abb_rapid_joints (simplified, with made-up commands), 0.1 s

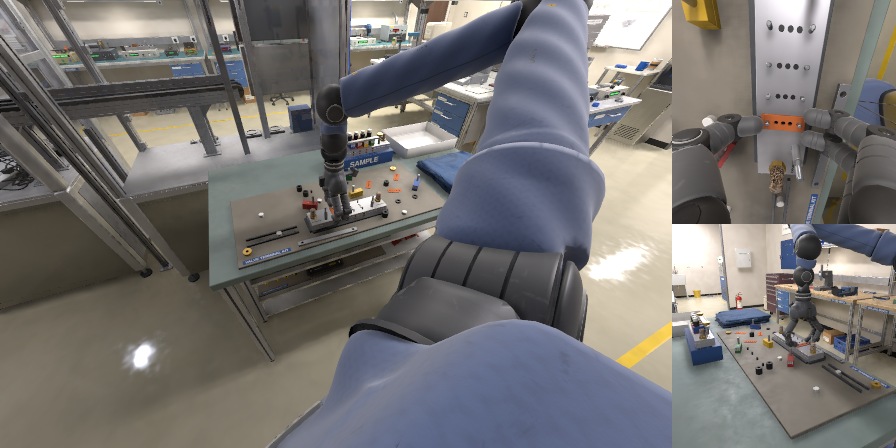R joints -24 113 13 127 -67 9 -18, 526 -525 45, 0 0 -100, -90 43 0, 46, tips 0 -36 160, 15 32 160, -15 32 161. Torso joints 596. Base. Head -48 44. Camera 109 -69 585, 48 -53 -70, -74 -67 0
MoveAbsJ [-24.0,113.2,12.6,126.9,-66.9,9.0,-18.0], v10, fine, tool0;
g_MoveTo 46.2;
Set_thumb [0.0,-36.4,160.5];
Set_index [15.2,32.0,160.4];
Set_middle [-15.2,32.5,161.2];
Set_torso [595.9];
Set_base [0.0,0.0,0.0];
Set_head [-48.1,43.9];

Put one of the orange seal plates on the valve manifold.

g_MoveTo 51.3;
Set_thumb [0.0,-39.5,164.5];
Set_index [15.2,35.0,161.4];
Set_middle [-15.2,35.5,161.2];
Set_head [-48.0,43.9];
